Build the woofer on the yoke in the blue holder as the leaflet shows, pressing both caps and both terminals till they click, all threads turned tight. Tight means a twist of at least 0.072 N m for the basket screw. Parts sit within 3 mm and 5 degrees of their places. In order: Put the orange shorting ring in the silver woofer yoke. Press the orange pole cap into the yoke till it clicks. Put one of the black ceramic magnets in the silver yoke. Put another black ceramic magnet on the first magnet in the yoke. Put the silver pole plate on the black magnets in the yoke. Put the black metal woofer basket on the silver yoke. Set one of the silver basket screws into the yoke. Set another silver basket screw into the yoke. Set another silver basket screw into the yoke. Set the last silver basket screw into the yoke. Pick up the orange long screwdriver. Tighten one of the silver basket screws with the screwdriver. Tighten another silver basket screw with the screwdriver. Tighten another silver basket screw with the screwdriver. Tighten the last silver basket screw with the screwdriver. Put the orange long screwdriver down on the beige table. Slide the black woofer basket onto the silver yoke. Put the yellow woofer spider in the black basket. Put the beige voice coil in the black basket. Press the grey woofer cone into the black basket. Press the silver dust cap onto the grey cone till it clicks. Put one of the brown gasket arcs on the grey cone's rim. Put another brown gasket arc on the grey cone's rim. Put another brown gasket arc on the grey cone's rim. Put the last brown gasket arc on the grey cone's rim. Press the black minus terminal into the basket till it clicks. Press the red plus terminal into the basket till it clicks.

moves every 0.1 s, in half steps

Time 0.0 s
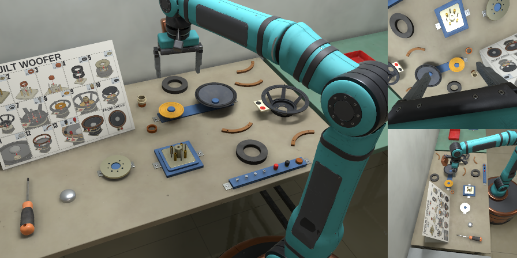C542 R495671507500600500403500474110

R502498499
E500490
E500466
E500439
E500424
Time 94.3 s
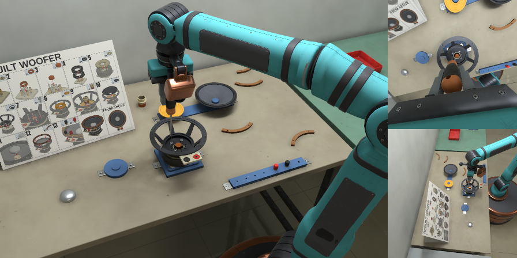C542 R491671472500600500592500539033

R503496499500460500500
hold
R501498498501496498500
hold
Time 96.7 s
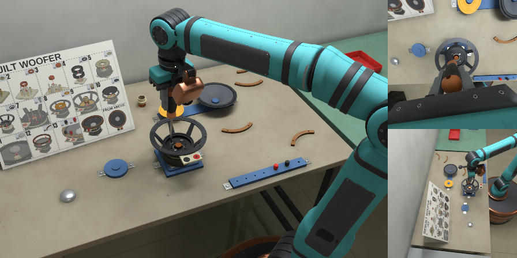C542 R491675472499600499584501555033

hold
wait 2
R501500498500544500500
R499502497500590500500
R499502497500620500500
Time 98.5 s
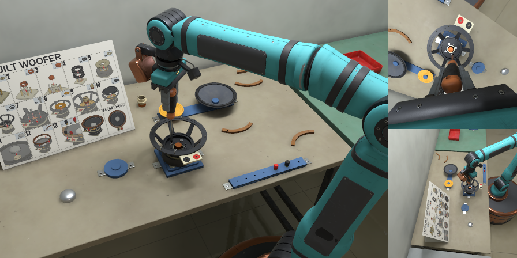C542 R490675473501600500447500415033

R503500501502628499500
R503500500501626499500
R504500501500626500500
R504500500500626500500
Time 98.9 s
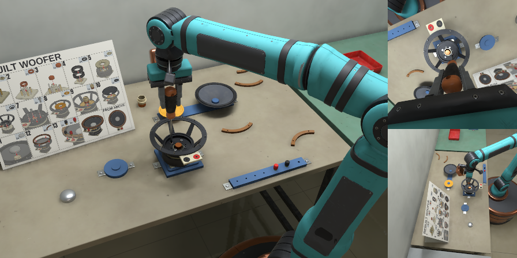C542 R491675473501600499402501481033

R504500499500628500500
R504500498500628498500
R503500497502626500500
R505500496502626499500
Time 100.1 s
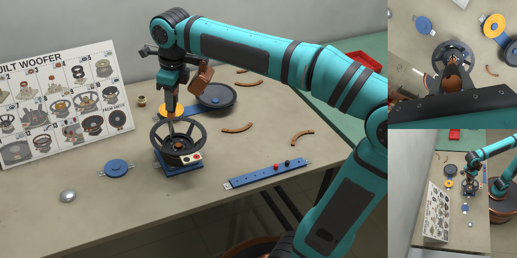C542 R492674473500600499524501597033

R500494500500388500500
R500496502500376500500
R502496500500374500500
R500498500500374500500
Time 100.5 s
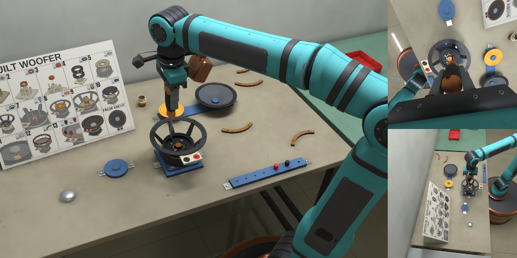C542 R491674473501600499452502587033

R500498500502372501500
R498498499502372501500
R499496498501374502500
R499496498500374500500
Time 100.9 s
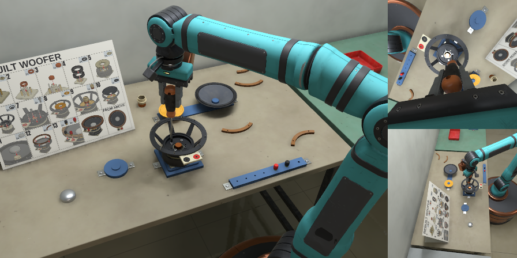C542 R491674473501600500403501524033

R500498498500372500500
R500498498500372500500
R500498498500374500500
R500496496500374500500
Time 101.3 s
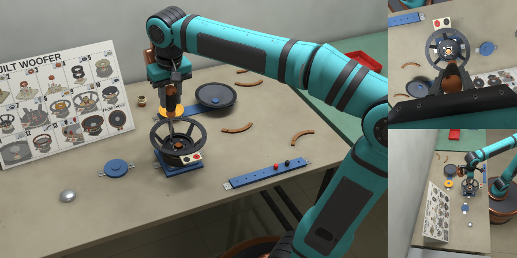C542 R490674473501600501416502445033

R501498496499372502500
R501498496499372501500
R501498497500372500500
R500496496500374500500
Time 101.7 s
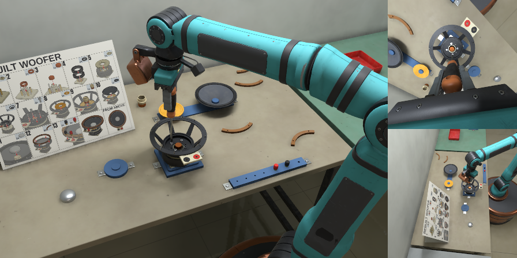C542 R490674473500600501484501401033

R501496496500374500500
R504498496500372500500
R505498497500372500500
R504498495498372499500
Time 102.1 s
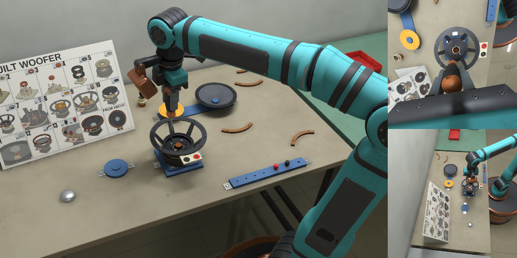C542 R490674472499600501561502421033

R504496495498374499500
R503502497500402500500
R502508499500446500500
R502510499
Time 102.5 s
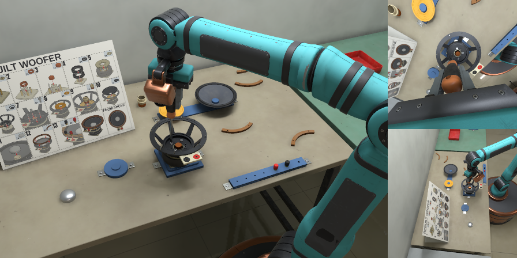C542 R491675472499600500596501473033

R501504498500496500500
hold
hold
hold
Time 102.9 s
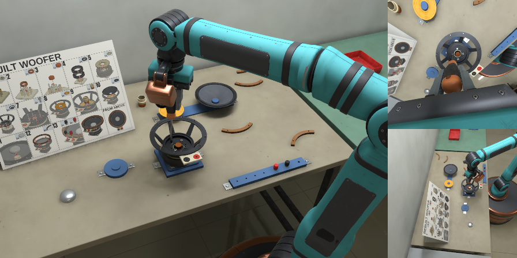C542 R491675472499600501597501475033

R500502500500546500500
R500502500500592500500
R500502500500622500500
R500502500500628500500
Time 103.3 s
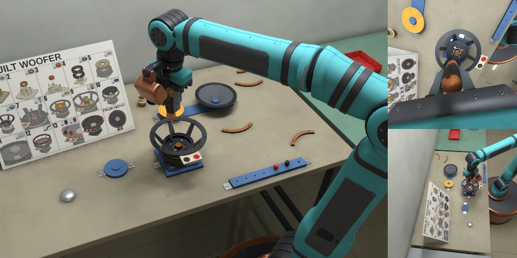C542 R491675472499600500582501443033

R500502500500630500500
R502502501501630498500
R502502501501630498500
R502502500500630498500
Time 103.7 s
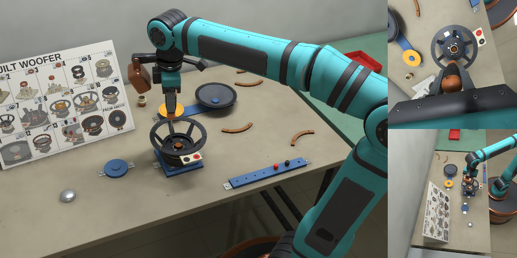C542 R490675473500600501504501400033

R502502500500630498500
R502502500502630500500
R502502499502630499500
R504502499502630499500
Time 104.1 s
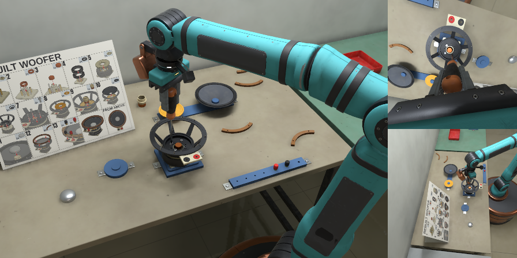C542 R490676473501600500429501430033

R503502500500628500500
R503502499500628500500
R503502499500630500500
R502502498500630500500
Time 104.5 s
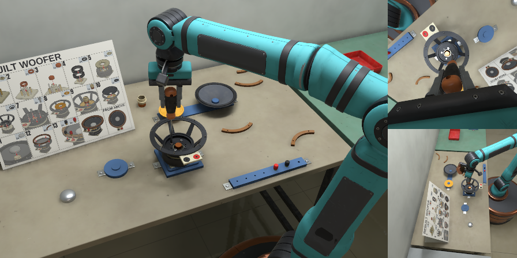C542 R491676473501600500400501504033

R504502498500630500500
R504502499500630500500
R504502498500630500500
R502502499499630498500
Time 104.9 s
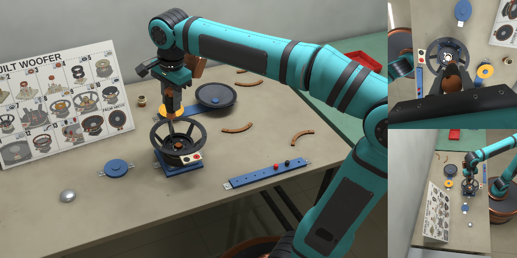C542 R491676473500600499435501576033

R503502497498630499500
R502502496500630500500
R501500496500624500500
R500496498500588500500
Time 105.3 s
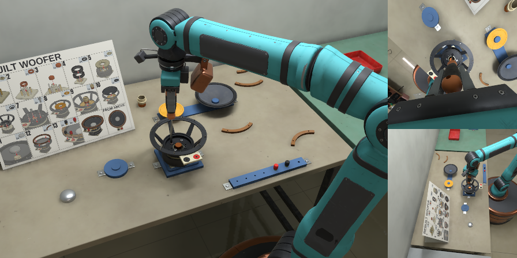C542 R491676473500600499511501599033

R502490500500538500500
R502488500500472500500
R502490499501418502500
R500494500500384500500
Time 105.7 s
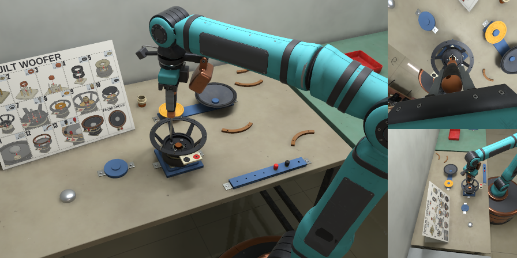C542 R491674473500600499506501600033

R500498500500374500500
R500498500500374500500
R501498498502374501500
R501496498502374501500
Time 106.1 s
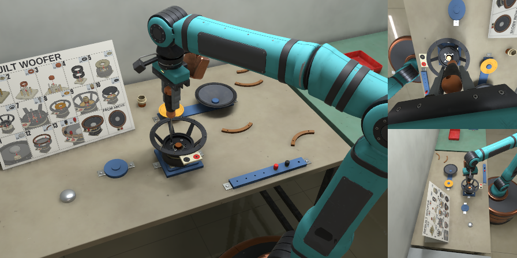C542 R491674473501600499432502573033

R500496497501372501500
R499498498500372500500
R499498498500372500500
R500498498500372500500
